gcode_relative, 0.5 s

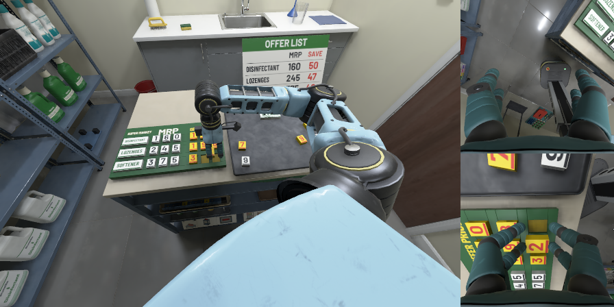R 408 -224 69, 0 0 -100, -84 55 0, 35, tips 19 -26 131, 19 25 131, -19 26 131, -19 -26 131. L 473 273 277, 0 0 -100, 0 -100 0, 112, tips 19 66 131, 19 -66 131, -19 -66 131, -19 66 131. Base. Head -40 54. Camera 110 -47 526, 44 -37 -81, -64 -77 0

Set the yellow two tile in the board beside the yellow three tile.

T1 G91 G1 X6.3 Y12.1 Z-11.4 A0.1 B0.2 C0.4 S35.0
T2 G91 G1 X-0.3 Y0.2 Z0.1
